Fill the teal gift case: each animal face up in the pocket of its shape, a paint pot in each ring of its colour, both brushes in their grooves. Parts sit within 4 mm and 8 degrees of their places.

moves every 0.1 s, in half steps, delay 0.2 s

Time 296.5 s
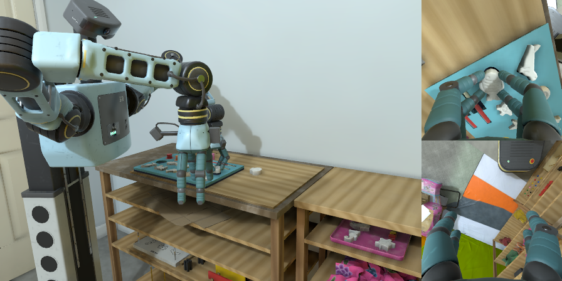C512 R490559410500600500514500599112t519434631i519566631m481566631r481434631e422492377 L500598566500600500408500460020t519518630i519481631m481481631r481518630e459493602

L503504497500496500500
L503508499500492500500
L503514499
L503518497t499493498i500512496m500512496r500490497
L503518497t500498499i500504499m500504499r500496499
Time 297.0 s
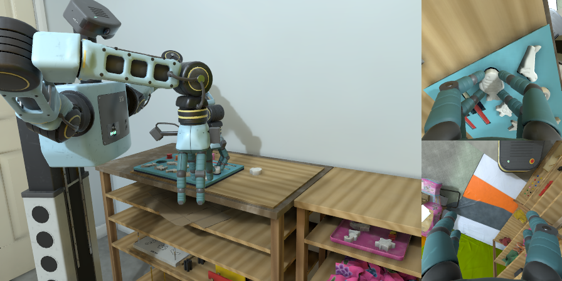C512 R490559410500600500514500599112t519434631i519566631m481566631r481434631e422492377 L500599566500600500410500457020t519518630i519481631m481481631r481518630e460493602

L503516497t500501500i500499500m500499500r500501500
Lt500503500i500497500m500497500r500503500
Lt500505500i500495500m500495500r500505500
Lt500507500i500493500m500493500r500507500
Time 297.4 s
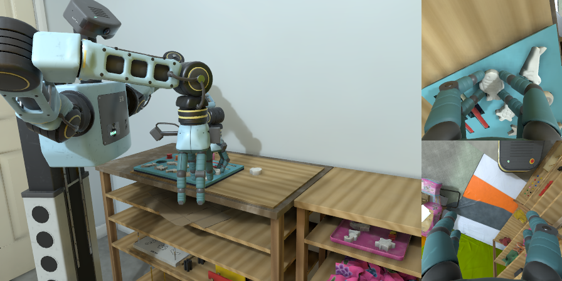C512 R490559410500600500514500599112t519434631i519566631m481566631r481434631e422492377 L500601566500600500410500457024t519520631i519479631m481479631r481520631e461494602

Lr500507500
Lm500497500r500504500
Li500499500
L503492497
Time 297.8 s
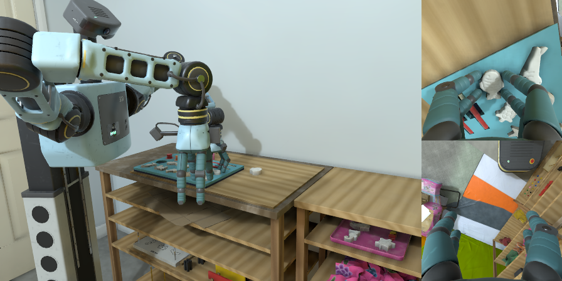C512 R490559410500600500514500599112t519434631i519566631m481566631r481434631e422492377 L500601566500600500410500457036t519526631i519474631m481473631r481526631e461494602

L505480498502498501500t500505500i500495500m500496500r500505500
L513464500502490501500
L523456501500478500500r500504500
L541466504500458500500i500498500
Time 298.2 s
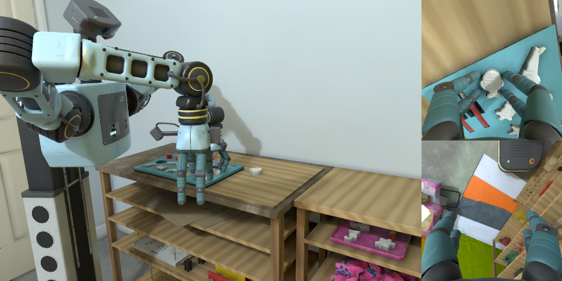C512 R490559410500600500514500599112t519434631i519566631m481566631r481434631e422492377 L501598566500600500410500456041t519529631i519471631m481471631r481529631e459493602

L558482505500440500500
L571496508502426501500
L577500510502420501500
L579502510500418500500
